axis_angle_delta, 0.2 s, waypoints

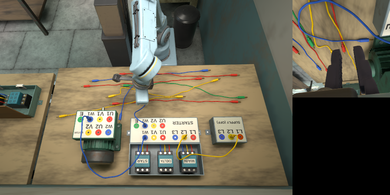R -39 -450 131, -18 -2 -98, 7 -100 0, 17. Base. Camera 13 -753 779, -3 40 -92, 100 -1 -4

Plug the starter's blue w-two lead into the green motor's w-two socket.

position: -4.1 0.0 -0.9; rotation: -0.10 0.56 0.83 16.6
base: 0.0 0.0 0.0
